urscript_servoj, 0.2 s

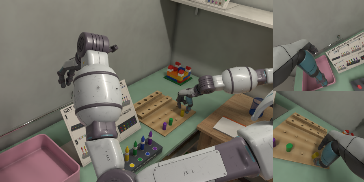R joints 44 61 -57 106 25 -59 68, 639 -379 66, -1 0 -100, 97 -26 -1, 23, tips 22 28 153, 23 88 155, 8 54 93. L joints 67 44 -28 103 47 -96 29, 752 316 465, 0 0 -100, -100 0 0, 119, tips 22 14 152, 30 -130 154, 6 -130 154. Torso joints 541. Base. Camera 22 889 1050, 52 -67 -54, -77 -64 6
servoj([0.7679, 1.0710, -0.9896, 1.8432, 0.4407, -1.0341, 1.1849]) # right
rq_move(206) # right
set_thumb([0.022, 0.028, 0.153]) # right
set_index([0.023, 0.088, 0.155]) # right
set_middle([0.008, 0.054, 0.093]) # right
servoj([1.1667, 0.7665, -0.4862, 1.8054, 0.8141, -1.6813, 0.5137]) # left
rq_move(0) # left
set_thumb([0.022, 0.014, 0.152]) # left
set_index([0.030, -0.130, 0.154]) # left
set_middle([0.006, -0.130, 0.154]) # left
set_torso([0.541])
set_base([0.000, 0.000, 0.0000])

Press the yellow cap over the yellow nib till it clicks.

servoj([0.7541, 1.0573, -0.9918, 1.8217, 0.4209, -1.0163, 1.1907]) # right
rq_move(216) # right
set_thumb([0.021, 0.030, 0.153]) # right
set_index([0.023, 0.083, 0.155]) # right
set_middle([0.009, 0.054, 0.093]) # right
set_base([0.000, 0.000, 0.0002])
